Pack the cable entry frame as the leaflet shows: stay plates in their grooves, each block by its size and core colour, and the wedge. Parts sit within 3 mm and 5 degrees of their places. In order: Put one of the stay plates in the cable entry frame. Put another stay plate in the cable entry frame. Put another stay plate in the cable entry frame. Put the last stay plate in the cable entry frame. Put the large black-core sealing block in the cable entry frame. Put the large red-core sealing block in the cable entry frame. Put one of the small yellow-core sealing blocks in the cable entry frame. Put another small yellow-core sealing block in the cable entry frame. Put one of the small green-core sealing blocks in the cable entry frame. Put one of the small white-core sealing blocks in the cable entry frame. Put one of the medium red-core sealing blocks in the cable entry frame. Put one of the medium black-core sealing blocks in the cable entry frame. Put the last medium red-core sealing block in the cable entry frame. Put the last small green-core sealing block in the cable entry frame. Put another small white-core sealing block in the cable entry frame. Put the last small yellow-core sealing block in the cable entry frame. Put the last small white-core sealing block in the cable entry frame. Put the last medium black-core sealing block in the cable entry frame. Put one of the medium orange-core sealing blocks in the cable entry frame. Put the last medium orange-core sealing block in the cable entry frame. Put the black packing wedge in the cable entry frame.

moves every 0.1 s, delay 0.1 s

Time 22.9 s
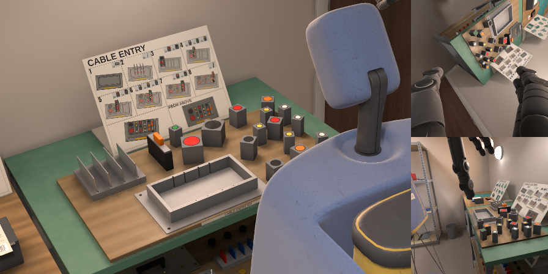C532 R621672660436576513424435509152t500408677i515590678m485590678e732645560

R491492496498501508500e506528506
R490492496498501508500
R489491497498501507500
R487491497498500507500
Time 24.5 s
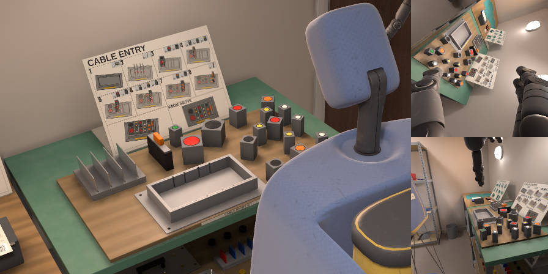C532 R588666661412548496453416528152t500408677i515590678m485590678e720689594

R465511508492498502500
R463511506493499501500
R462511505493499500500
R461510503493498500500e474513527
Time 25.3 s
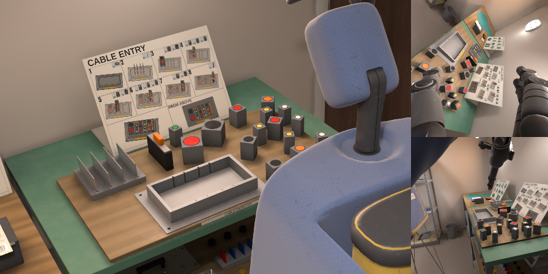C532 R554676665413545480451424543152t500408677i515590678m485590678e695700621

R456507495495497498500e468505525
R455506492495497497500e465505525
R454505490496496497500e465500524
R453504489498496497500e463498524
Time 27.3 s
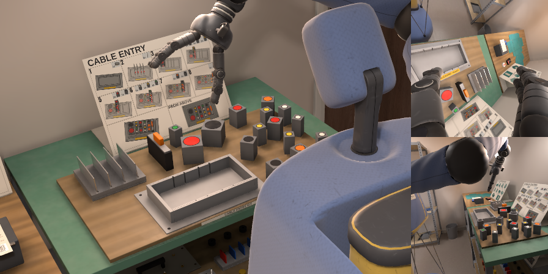C532 R474693635448573454419441497152t500408677i515590678m485590678e621664651

R483508489507494495500e476471497
R484508491507495495500e478472496
R486507493507495496500e479473495
R488507494506495496500e479473494
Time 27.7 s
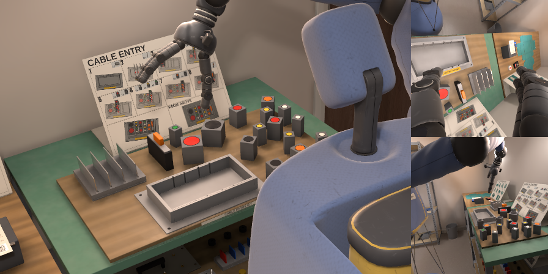C532 R467698631459581458416448483152t500408677i515590678m485590678e610651649

R490507495506495495500e480473493
R491506496507496495500e480474493
R491506498507496495500e481475492
R493505499507496496500e482476491
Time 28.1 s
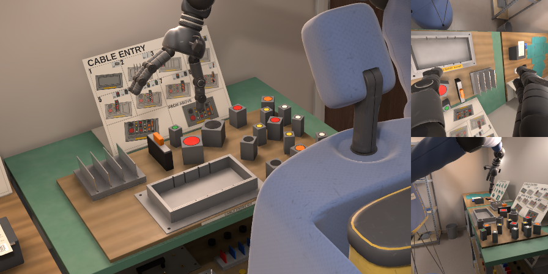C532 R463701630466586463415455474152t500408677i515590678m485590678e602639646

R495505500507497496500e483477491
R496504501506497496500e484476490
R496503502506497496500e483477490
R497503503506497495500e484480490
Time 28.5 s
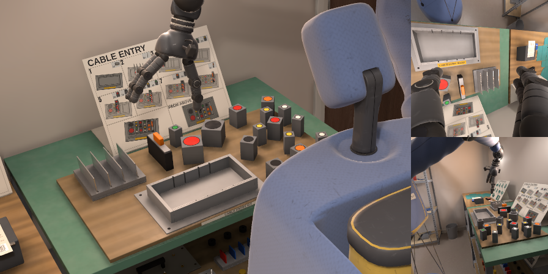C532 R462704632474592470414464465152t500408677i515590678m485590678e595629641

R498502504506497496500e484480489
R499502504506498496500e487480489
R500501504506498496500e487481489
R500499505506498496500e487483489
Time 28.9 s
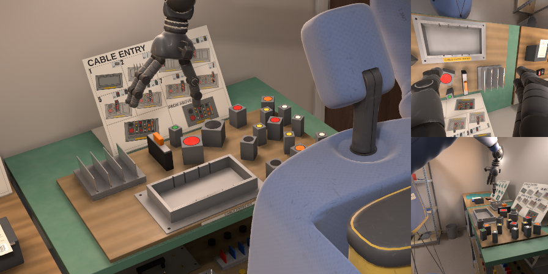C532 R462705634480595476413471459152t500408677i515590678m485590678e589619636

R501499506506498496500e488484489
R501499506505499497500e489484490
R501498506505499497500e490485490
R502499505505499497500e489487490
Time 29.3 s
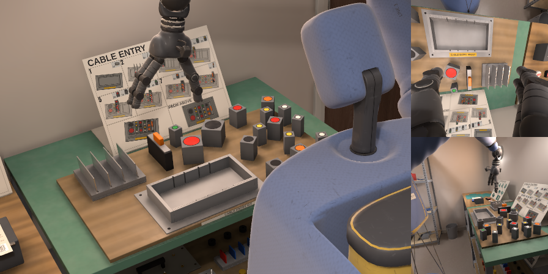C532 R463705638486598484413480455152t500408677i515590678m485590678e585612631

R502498506505499497500e490488490
R502497506504499497500e490489491
R502497505504499497500e490490491
R502497505504499497500e491491492
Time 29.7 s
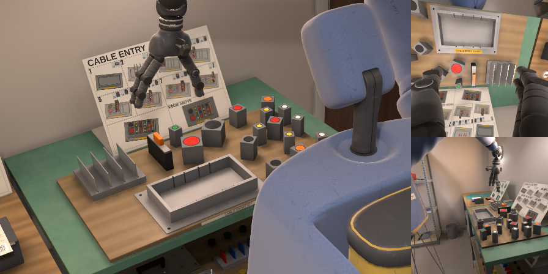C532 R464705641489599489413485453152t500408677i515590678m485590678e582606627

R502497505504499498500e492492493
R502496504503499498500e493492493
R501496503503499498500e493493494
R501497503e494495495
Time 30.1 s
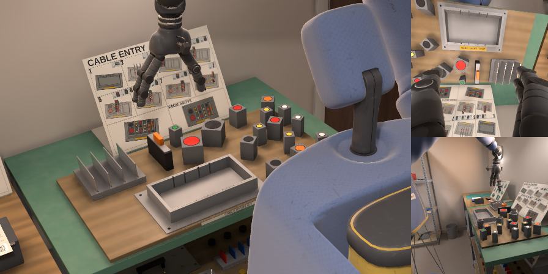C532 R465704644492599493413490451152t500408677i515590678m485590678e579602623

R501497503502500499500
R502497503502500499500
R501497502502500499500
R501498501502500499500
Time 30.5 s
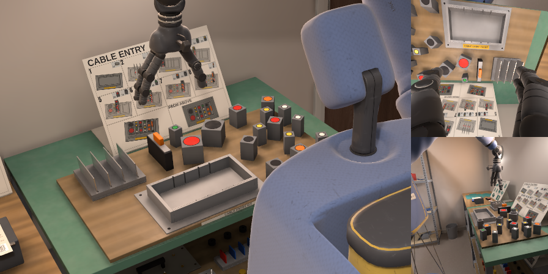C532 R465703646494600496413493451152t500408677i515590678m485590678e579600621

R500498500
R500498499501500499500
Re495498498
hold
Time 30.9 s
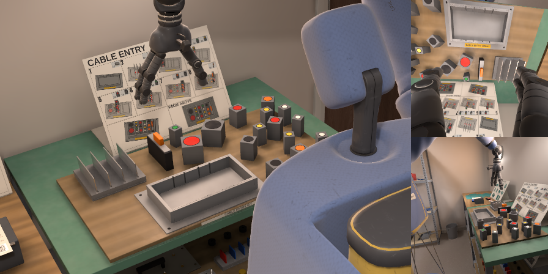C532 R466703646495600497413494451152t500408677i515590678m485590678e578599620

hold
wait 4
R499498497
R499497497
hold
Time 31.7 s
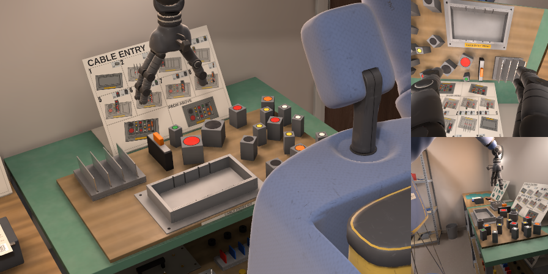C532 R466703646495600497413494451152t500408677i515590678m485590678e578599620

hold
hold
R491506498t500507500i500493500m500493500
R482514498t500512500i500488500m500488500
